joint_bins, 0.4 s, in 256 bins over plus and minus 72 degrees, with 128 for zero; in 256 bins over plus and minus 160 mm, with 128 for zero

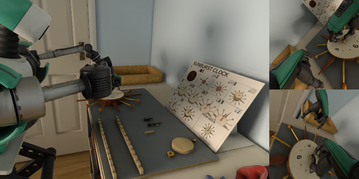R joints 104 -21 -93 61 71 -53 29, 471 328 68, 8 0 -100, 50 86 4, 3, tips 17 34 107, 18 58 108, 6 44 68, -10 41 60, -21 40 54. L joints 136 104 -113 105 94 -65 -15, 463 492 96, -1 1 -100, -97 26 1, 62, tips 15 6 124, 15 -99 125, 6 -43 74, -10 -40 66, -22 -39 60. Torso joints 162. Base. Camera 276 -666 457, 30 89 -34, 95 -31 3

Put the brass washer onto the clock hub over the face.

127 128 127 128 127 129 129 0 128 128 128 128 128 128 128 128 128 128 128 128 128 128 128 128 128 128 128 128 128 128 165 128 128 128 128 128 128 128 128 128 128 128 128 128 128 128 128 128 128 128
